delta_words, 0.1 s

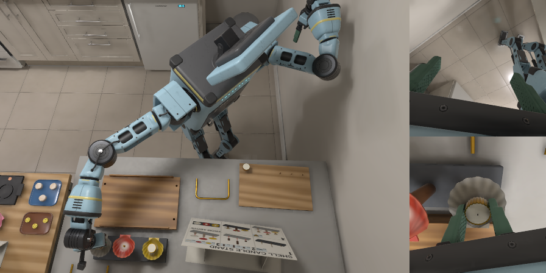R -466 1251 133, 1 100 0, -98 0 -20, 34. L 454 1003 1062, -1 100 1, -73 0 -68, 110. Base. Camera 1378, -2 89 45, 100 2 0

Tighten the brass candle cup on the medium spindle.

R right 1 cw 27 close 10 L right 0 B500500500
